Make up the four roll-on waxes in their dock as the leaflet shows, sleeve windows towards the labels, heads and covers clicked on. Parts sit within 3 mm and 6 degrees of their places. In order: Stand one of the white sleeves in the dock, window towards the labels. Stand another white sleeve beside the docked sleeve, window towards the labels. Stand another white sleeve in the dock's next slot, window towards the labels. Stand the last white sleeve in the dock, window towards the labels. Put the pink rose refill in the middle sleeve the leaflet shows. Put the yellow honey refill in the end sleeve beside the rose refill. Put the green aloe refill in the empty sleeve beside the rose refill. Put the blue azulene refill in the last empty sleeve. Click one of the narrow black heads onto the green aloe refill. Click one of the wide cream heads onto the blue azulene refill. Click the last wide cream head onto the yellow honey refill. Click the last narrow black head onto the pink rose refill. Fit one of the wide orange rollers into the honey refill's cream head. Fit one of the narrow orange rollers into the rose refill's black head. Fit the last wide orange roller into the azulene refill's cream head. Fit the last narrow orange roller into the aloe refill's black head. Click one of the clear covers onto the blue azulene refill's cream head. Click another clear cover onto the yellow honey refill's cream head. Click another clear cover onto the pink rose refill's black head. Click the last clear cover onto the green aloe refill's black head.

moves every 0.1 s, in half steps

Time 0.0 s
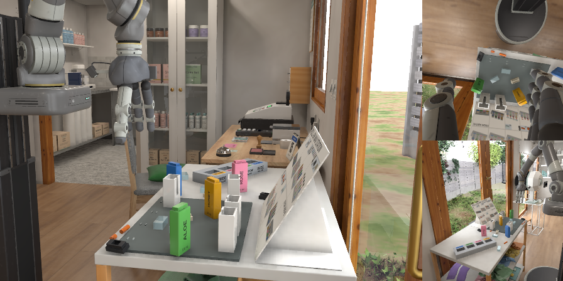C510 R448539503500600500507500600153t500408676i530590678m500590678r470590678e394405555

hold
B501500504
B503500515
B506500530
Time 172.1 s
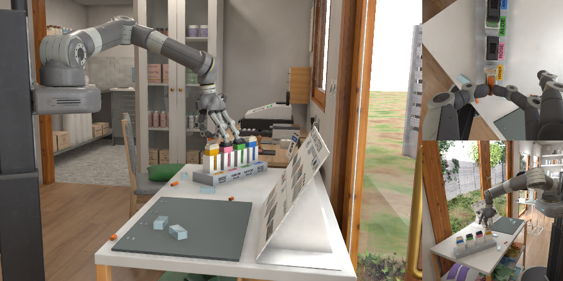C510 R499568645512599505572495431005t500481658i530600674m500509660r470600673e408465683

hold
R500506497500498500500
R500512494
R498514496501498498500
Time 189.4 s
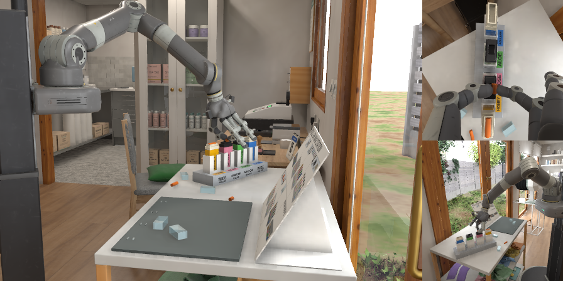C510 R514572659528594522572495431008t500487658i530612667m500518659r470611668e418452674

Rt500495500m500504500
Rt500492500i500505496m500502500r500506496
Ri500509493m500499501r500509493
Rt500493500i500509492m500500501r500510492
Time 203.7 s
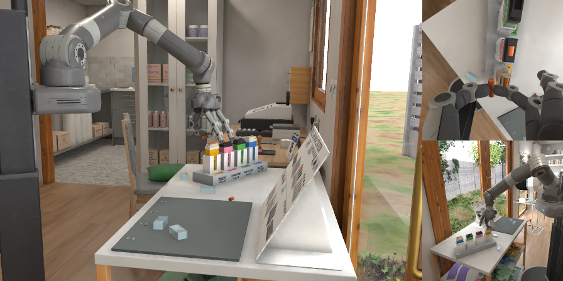C510 R495567654508600499574493433005t500483658i530600674m500511660r470600674e407450677

R573492557504506498500
R574494558504506498500
R574496558504504498500
R574494558505504497500
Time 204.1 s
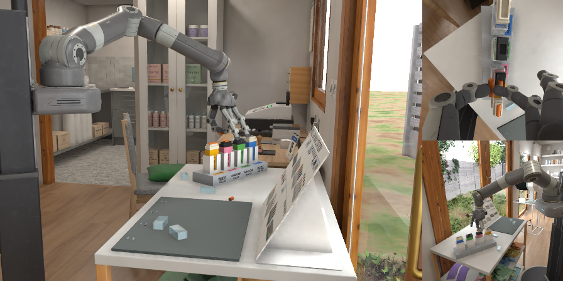C510 R512566666508600500571494430005t500483658i530600674m500511660r470600674e416457677

R574496558505506497500e544542495
R575498556504506498500e546550492
R575500556504504498500
R575502556504504498500
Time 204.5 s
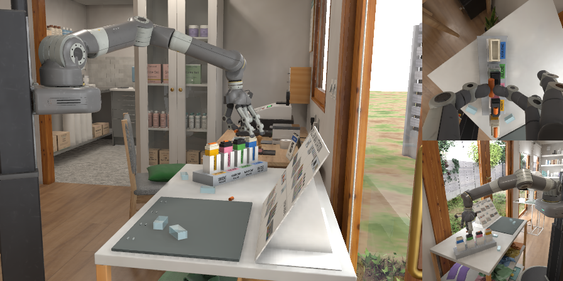C510 R528565679509600502568495427005t500483658i530600674m500511660r470600674e427468675

R573504557
R557512544503502497500
R539518531
R520512514
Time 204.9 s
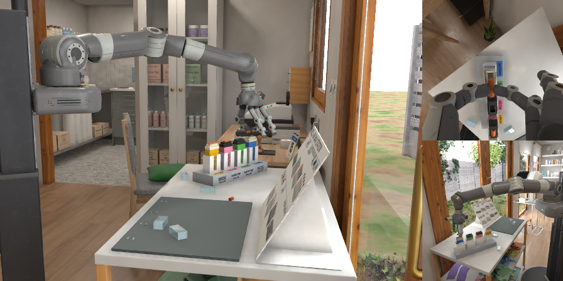C510 R541568689509600502567495426005t500483658i530600674m500511660r470600674e439478669

R507502504
hold
hold
R496508502503498497500
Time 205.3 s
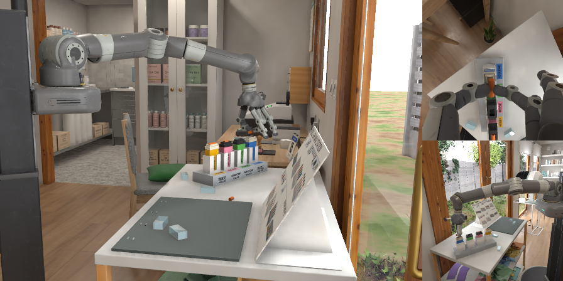C510 R542568690510599503567496426005t500483658i530600674m500511660r470600674e440479668

R493516502503496497500
R494514500
R498512499
R500510497
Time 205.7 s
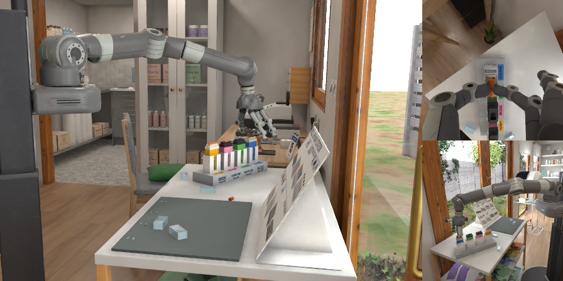C510 R541571690511599504568495427005t500483658i530600674m500511660r470600674e438479669

R498506496
R497502497497500503500
R498502499495500506500
R502504501489500509500
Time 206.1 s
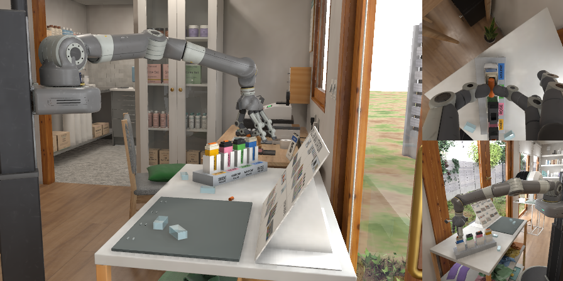C510 R540572689509600502568495427005t500483658i530600674m500511660r470600674e440480669

R502504501487500512500
R502502501492500509500
hold
R498502499499500502500
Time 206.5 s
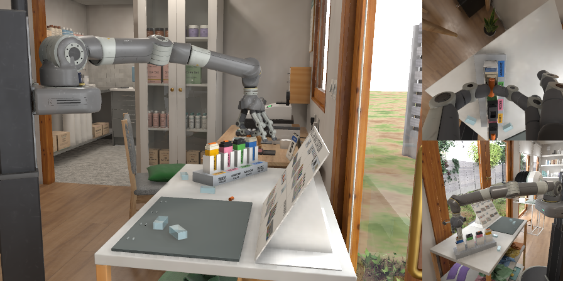C510 R540573690503600496568495427005t500483658i530600674m500511660r470600674e445485664

hold
R501502498
Rm500496498
Rt500501500m500499499
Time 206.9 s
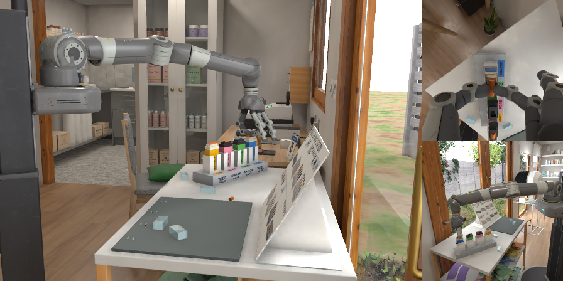C510 R540573689503600496568495427005t500483658i530600674m500511660r470600674e445486664

R500500500t500499500m500501500
Rt500497500m500502500
Rt500496500m500503500
Rt500495500m500505500
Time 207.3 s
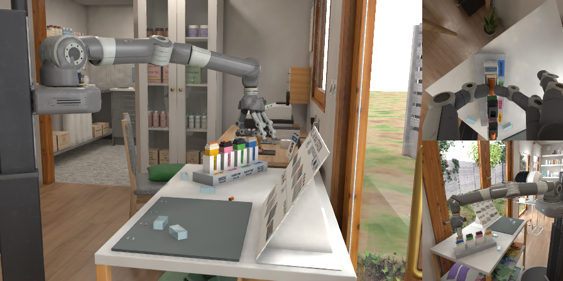C510 R540573689503600496568495427008t500481657i530600674m500513660r470600674e445486664

Rt500493501i500512493m500507500r500512493
Rt500493501i500516490r500516490
Rt500494501i500516489r500519487
Ri500514490r500513490
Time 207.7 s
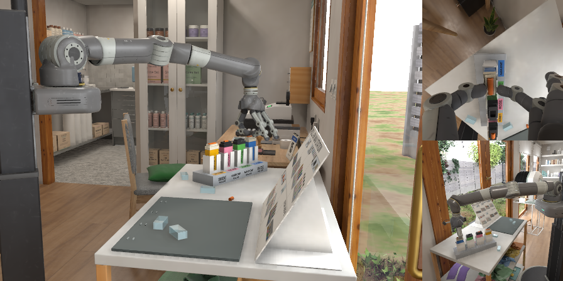C510 R540572689503600496568495427021t500475658i530614665m500519660r470614665e445486664

Ri500510492m500503500r500509492
R500498500t500501500r500505495
R500494500t500502500i500502498r500504497
R500486500i500504496
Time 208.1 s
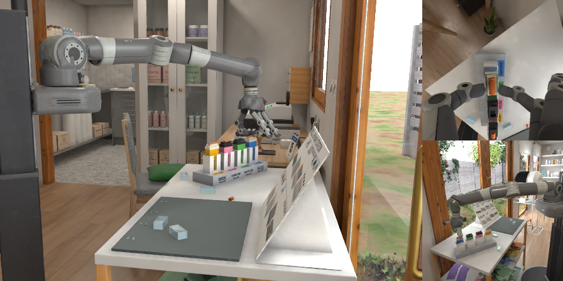C510 R540572689503600496568495427024t500474658i530621661m500522661r470624657e445485664

R500482500t500502500
R500488500
hold
hold
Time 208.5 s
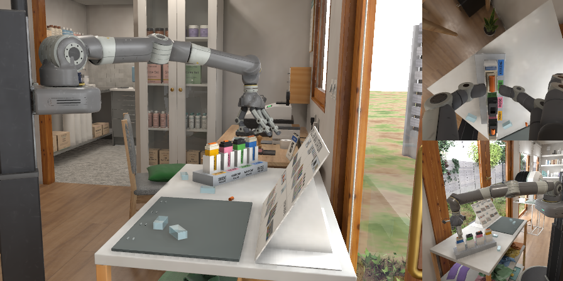C510 R540570690503600496568495427023t500476658i530621660m500522661r470624657e445484664

R498480487t500499500
R493462471
R485468440500496500500e469458521
R479488411500494500500
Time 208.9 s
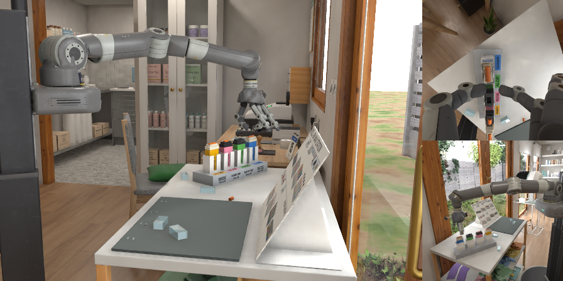C510 R539564682503600496569495428024t500475658i530621660m500522661r470624657e441478667

R475506394500492500500
R473518387498490499500
R472530384497490500500
R473536387497490500500e498482496
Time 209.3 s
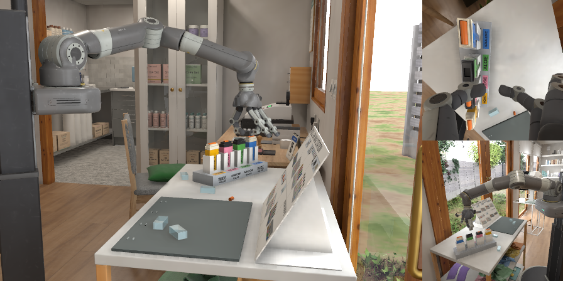C510 R533568658504600497574495433024t500475658i530621660m500522661r470624657e437468668

R473540387498490499500e504488493
R473540387498490499500
R473542387497490500500
R474544389497490500500
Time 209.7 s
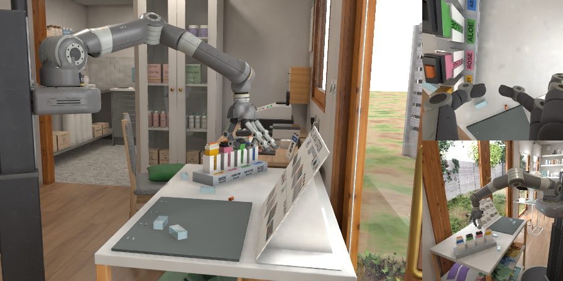C510 R527577634505600496579494440024t500475658i530621660m500522661r470624657e439465664

R474546389498490499500e529498472
R474546391498490499500
R474550391498490499500
R474552391498492499500
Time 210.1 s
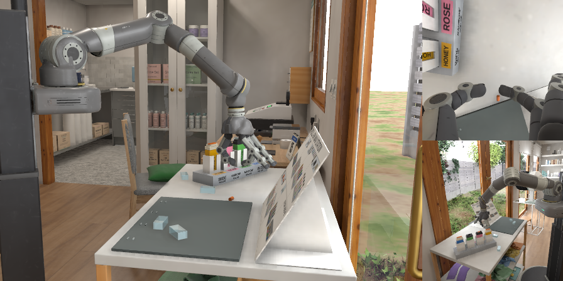C510 R521588609506600496584493446024t500475658i530621660m500522661r470624657e448465656

R475554397498492499500
R477558404498494499500e543526453
R483554428
R490546457498498499500
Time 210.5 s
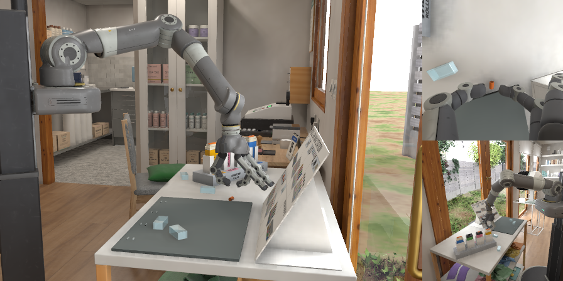C510 R517600589507600496586492450024t500475658i530621660m500522661r470624657e457469645

R496526480
hold
hold
hold
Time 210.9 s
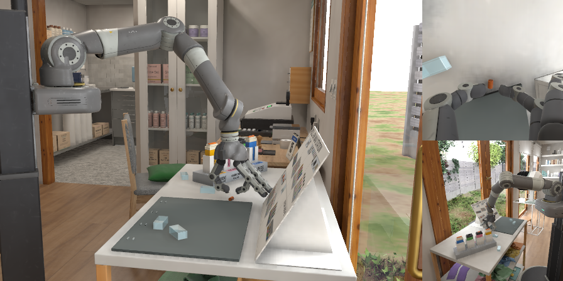C510 R516604587507600495587491451024t500475658i530621660m500522661r470624657e459471644

R500500500
hold
R500504500
R498516499500502500500
R498526499
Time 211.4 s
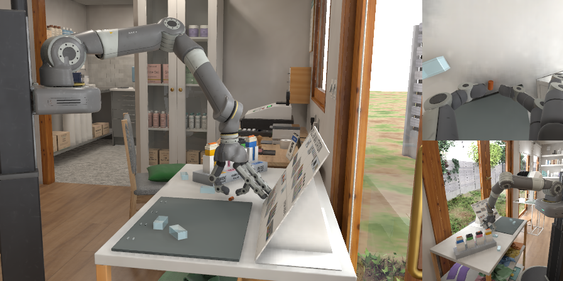C510 R516606586507600495586491450024t500475658i530621660m500522661r470624657e459472644

R498528499
R498522499
R499512502501500498500r500498501
hold
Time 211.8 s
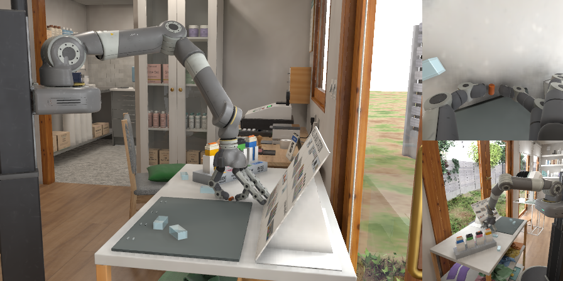C510 R516610586508600496586491450023t500475657i530621660m500522661r470622660e460475643

R500502500r500502498
Rt500505501i500503497m500494500r500505496
hold
hold
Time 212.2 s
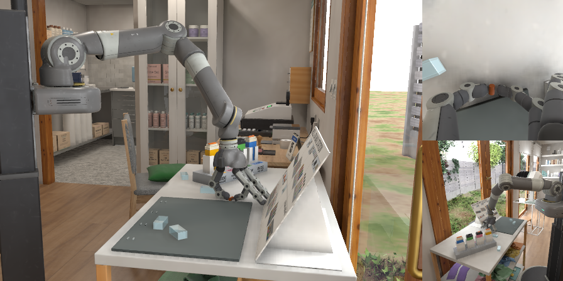C510 R515610586508600496586491450015t500479658i530620661m500517661r470624658e460475643

Rt500503500i500504496m500494499
Rt500503500m500494499
Rt500503500m500495500
Rt500504500m500495500
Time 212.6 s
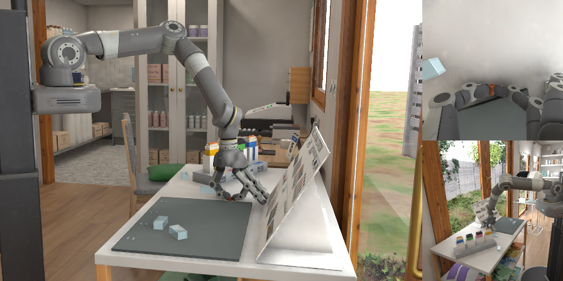C510 R515610586508600496586491450007t500482658i530620661m500512660r470624657e460475643

Rt500500499m500499499
Rt500501498i500502498m500496497r500497503
Ri500498502r500493506
Rt500503499i500495504m500495498
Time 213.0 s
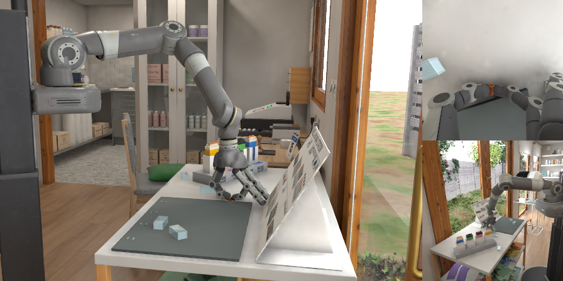C510 R516610586508600496586491450006t500482657i530618663m500511659r470621661e460475643

Ri500495504r500492506
Ri500495504r500492506
Rr500492506
Ri500497502r500492505
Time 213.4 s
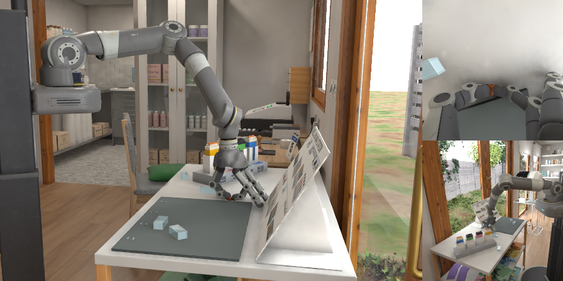C510 R516610586508600496586491450005t500482657i530613667m500511659r470611668e460475643

R500498500r500494504
R500492500
R500484500t500503499i500498501m500495498r500495503
R500472500i500497502r500497502
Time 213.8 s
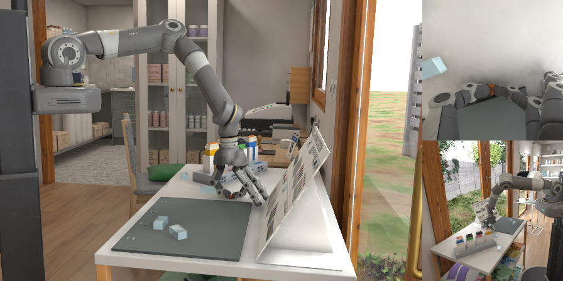C510 R516608586508600496586491450005t500482657i530610669m500511660r470605672e460474643

R500464500
R500462500i500496502r500499500e491480508
R500468500
R500484500
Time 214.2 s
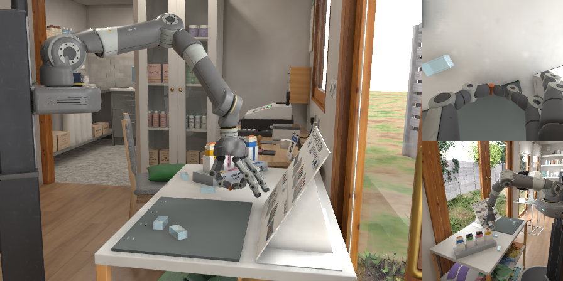C510 R516600586508600496586491450005t500482657i530605671m500511660r470603672e458468644

R500496500i500497502r500497501
Ri500496502
hold
R500492506
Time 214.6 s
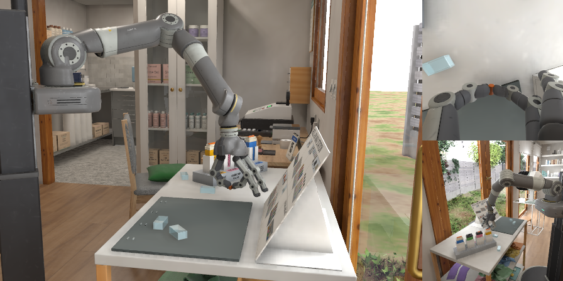C510 R516600586508600496586491450005t500482657i530601673m500511660r470600673e458468644

R503474518i500498501
R506458536502502501500
R509450560503506500500
R512450579504506498500
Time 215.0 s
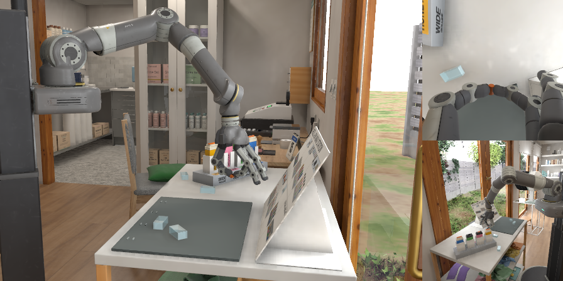C510 R517591597508600497585491448005t500482657i530600674m500511660r470600673e453463649

R511454588505508497500e455476543
R511458588505508497500e456482542
R511462588505508497500e460484537
R514464588507510495500e461484533
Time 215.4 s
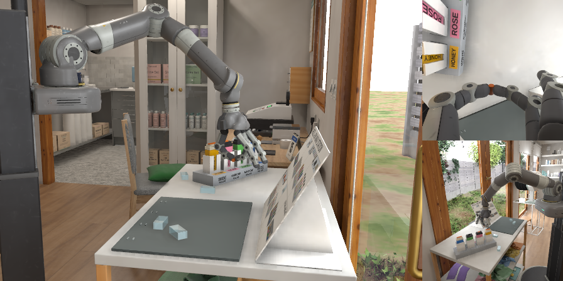C510 R520581616511599500581491442005t500482657i530600674m500511660r470600673e443458658

R513466593508508497500e463490531
R513466593507508498500
R513466590507508498500
R513468593508508497500
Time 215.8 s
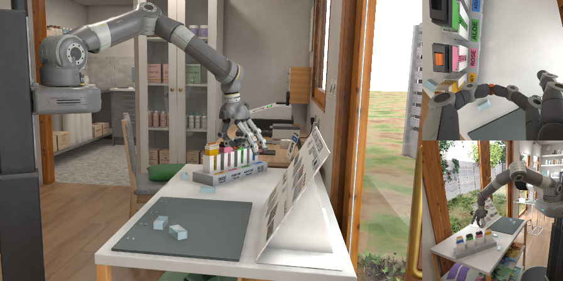C510 R523574637514599505577493436005t500482657i530600674m500511660r470600673e435456664

R513470593508508497500
R512470594507508498500
R513472593505510497500e469510527
R514476594507508495500e472514526
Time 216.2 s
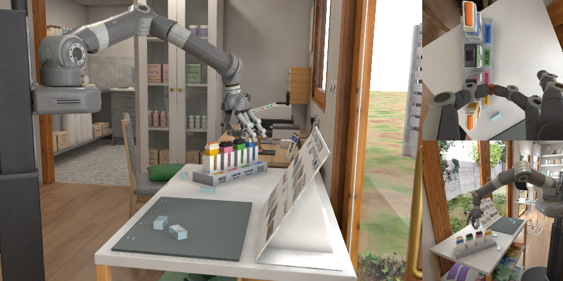C510 R526567658516598509572494430005t500482657i530600674m500511660r470600673e428456670

R513482595507506498500e480516520
R513492587506504500500e486520517
R509508566504502498500
R505518541
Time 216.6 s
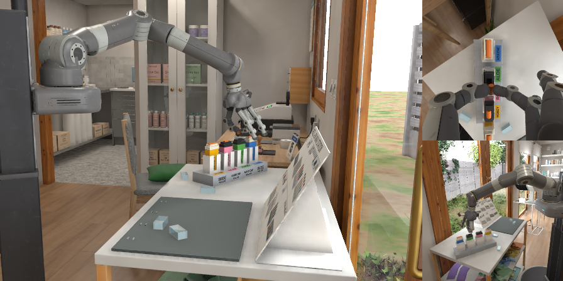C510 R528567675518598511570496428005t500482657i530600674m500511660r470600673e425461674

R501512517
hold
hold
hold
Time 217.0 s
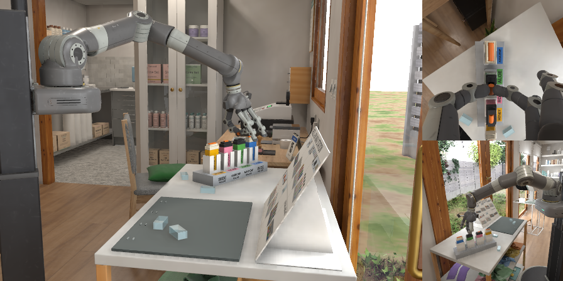C510 R528568676518598511570496428005t500482657i530600674m500511660r470600673e425462674

R501506498498498499500
R501512498498494499500
R501514498
R500512497
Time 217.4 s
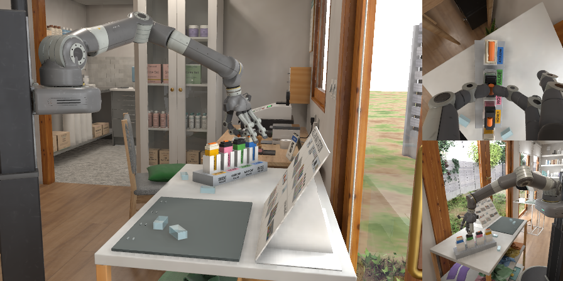C510 R528571675518598511571495430005t500482657i530600674m500511660r470600673e426463674

R497508497
R497504497
R498502499497500503500
R500502500491500508500
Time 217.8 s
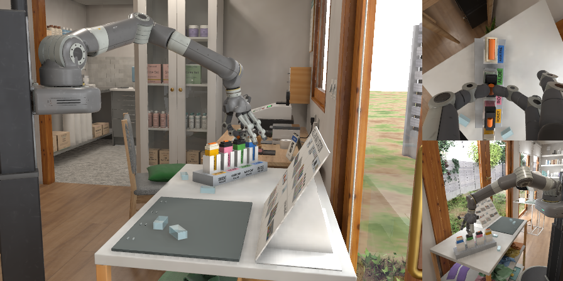C510 R528572675516598510572495430005t500482657i530600674m500511660r470600673e426464674

R503504503481500516500
R505504504477500520500
R503504503484500515500
hold
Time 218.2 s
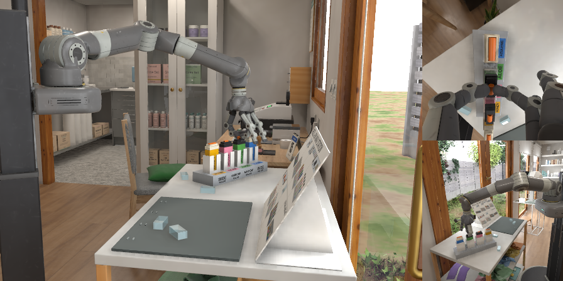C510 R528572675505600497572494431005t500482657i530600674m500511660r470600673e431471673

hold
hold
hold
Rt500501500m500497499
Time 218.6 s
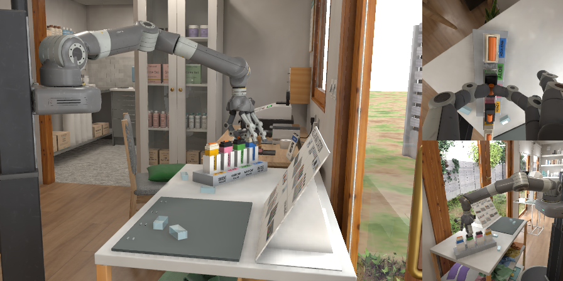C510 R528572675505600497572494431005t500482657i530600674m500511660r470600673e431471673

R500498500t500499500m500499500
Rt500498500m500502500
Rt500497500m500503500
Rt500496500m500504500
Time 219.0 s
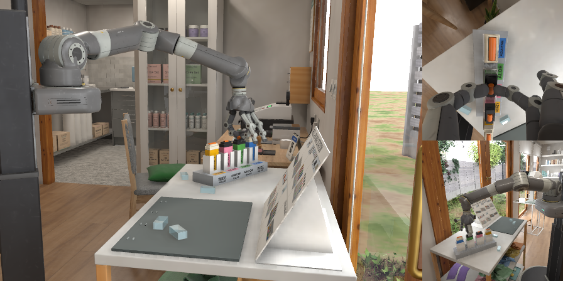C510 R528572675505600497572494431010t500480658i530600674m500513660r470600673e431471673

Rt500496500i500507496m500507500r500507496
Rt500499500i500516490r500514492
Ri500516490r500519488
Ri500516489m500502500r500516489
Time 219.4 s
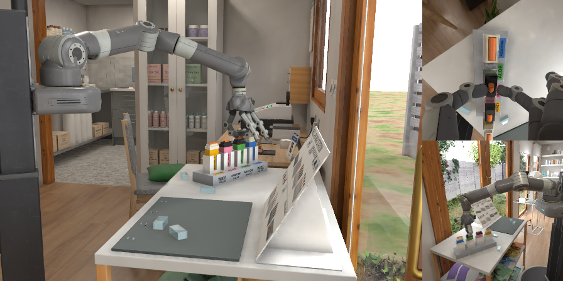C510 R528572675505600497572494431018t500478658i530614665m500519660r470616664e431471673

Ri500511492r500511492
R498498499t500498500i500507494m500503500r500506495
R498496499i500503497r500503497
R500490500i500503497
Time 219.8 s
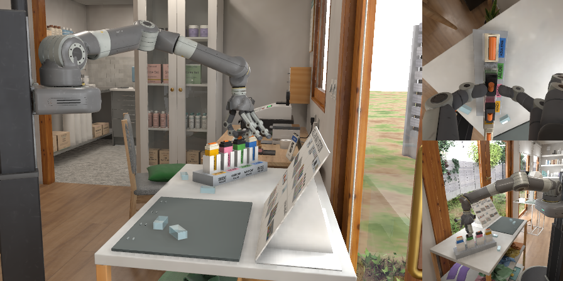C510 R528572675505600497572494431021t500477658i530621661m500521660r470622660e431471673

R501484498i500505496r500503497
R501484498r500503497
R500492500
Ri500501499
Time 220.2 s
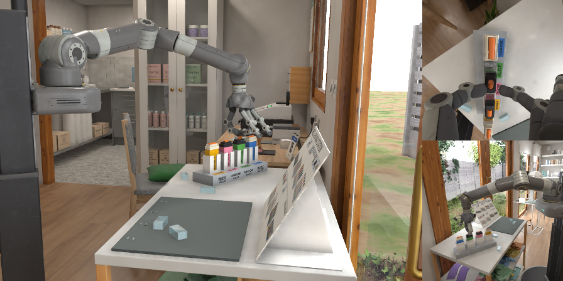C510 R528569675505600497572494431022t500476658i530625656m500522660r470620661e431469673

hold
Rr500503497
R502500501
R503500505497500503500
R503500505t500505500m500495500r500505495
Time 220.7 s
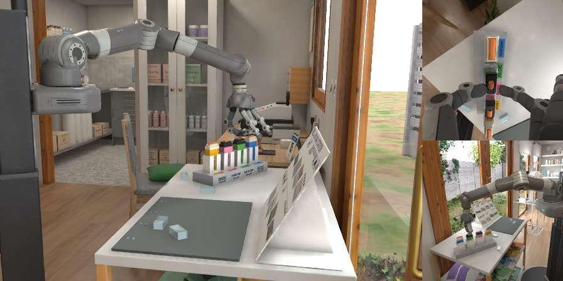C510 R528569676504600496572494431022t500476658i530625657m500522660r470619662e431470673

hold
Rm500495500
Rt500504500m500495500
Rm500495500
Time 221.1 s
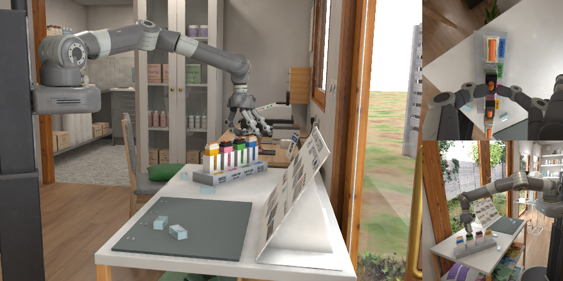C510 R528569676504600496572495431012t500481658i530625657m500516660r470619662e432471673

Rt500503500m500495500
Rt500504500m500495500
Rt500504500m500495500
Rt500504500m500495500
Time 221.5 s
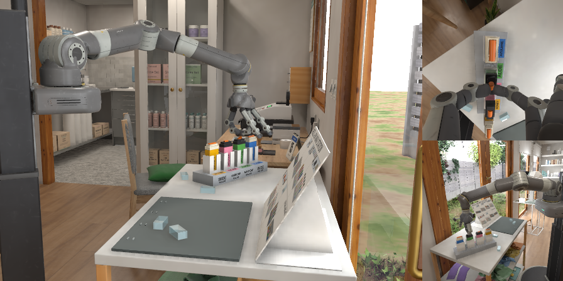C510 R528569676504600496572495431003t500485658i530625657m500510660r470619662e432471673

Rt500504500
Rt500504500
Rt500505500
Rt500503498i500498502m500494497r500505496
Rt500506495i500494505m500488492r500501499
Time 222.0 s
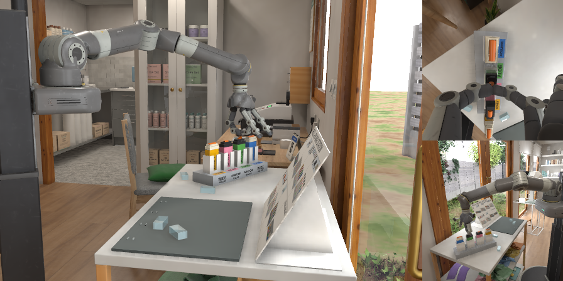C510 R529569676504600496572495431000t500489658i530624657m500508661r470620661e432471673

Rt500510493i500493506m500481488r500497502
Rt500511492i500493506m500481487r500493505
R498506499t500510493i500492506m500482488r500494505
R498510499i500492506r500497502
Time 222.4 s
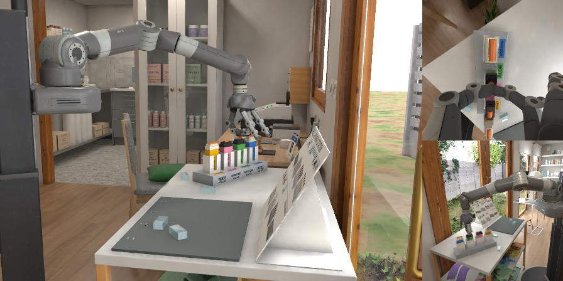C510 R528570676504600496572495431000t500489657i530615665m500506659r470610669e432471673

R500512497i500492506r500499501
R500510497t500510494i500492505
R497514497i500493505r500497502
R497516497i500496502r500498501
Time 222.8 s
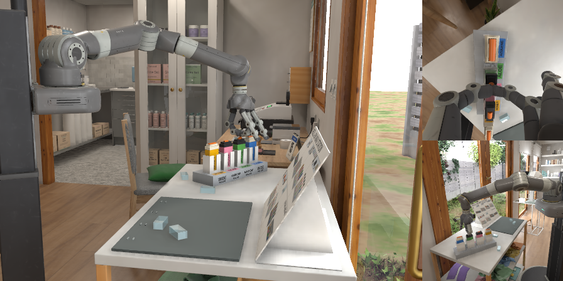C510 R528571676504600496572494431000t500489656i530607671m500506659r470608670e432471673

Ri500497502m500482489
R498508499i500501499r500498501
R498498499r500496502
R498488499t500508496i500504498m500485491r500499501
